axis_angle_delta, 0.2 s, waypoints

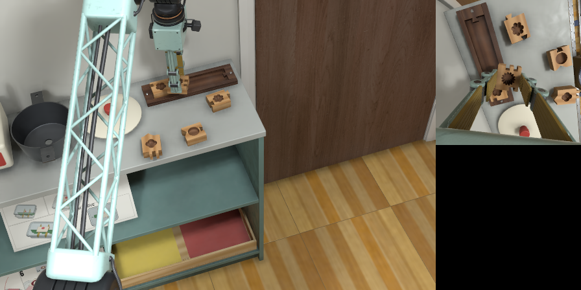R 865 -384 96, -1 1 -100, -92 39 2, 54. Camera -590 -135 1521, 62 -15 -77, -30 -95 -5

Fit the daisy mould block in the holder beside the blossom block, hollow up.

position: 2.5 -0.8 -0.3; rotation: -0.03 -0.03 1.00 18.0; gripper: 4.2
